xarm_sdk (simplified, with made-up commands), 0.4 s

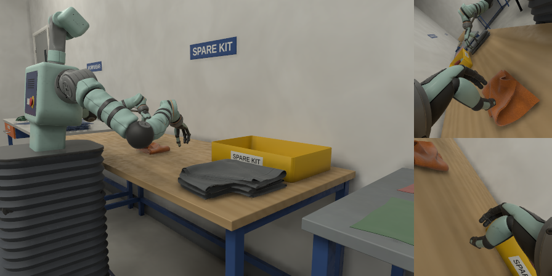R 490 -244 107, 13 5 -99, 92 37 14, 37, tips 13 14 104, 17 64 105, 3 64 105. L 535 168 121, 0 -14 -99, 0 99 -14, 35, tips 13 -15 104, 18 -63 106, 3 -63 105. Base. Camera -288 -1369 349, 63 76 -16, 77 -63 0
right.set_servo_cartesian([490.3, -243.7, 106.7, 172.2, 0.0, 111.9])
right.set_gripper_position(387)
right.move_thumb(12.8, 14.4, 104.3)
right.move_index(17.4, 63.7, 105.3)
right.move_middle(3.0, 63.8, 105.1)
left.set_servo_cartesian([535.0, 168.3, 121.4, -171.8, 0.0, -179.8])
left.set_gripper_position(369)
left.move_thumb(12.7, -15.3, 104.2)
left.move_index(17.6, -63.0, 105.5)
left.move_middle(3.2, -63.0, 105.4)
base.move(0.0, 0.0, 0.0)

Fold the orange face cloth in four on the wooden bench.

right.set_servo_cartesian([490.2, -243.8, 106.7, 172.2, 0.0, 111.9])
right.set_gripper_position(391)
right.move_thumb(12.8, 14.5, 104.3)
right.move_index(17.3, 63.6, 105.3)
right.move_middle(3.2, 64.5, 105.0)
left.set_servo_cartesian([548.0, 187.0, 100.4, -163.2, 0.0, -179.9])
left.set_gripper_position(235)
left.move_thumb(12.7, -21.7, 104.2)
left.move_index(17.6, -55.8, 105.6)
left.move_middle(3.3, -55.6, 105.4)
base.move(0.0, 0.1, 0.0)
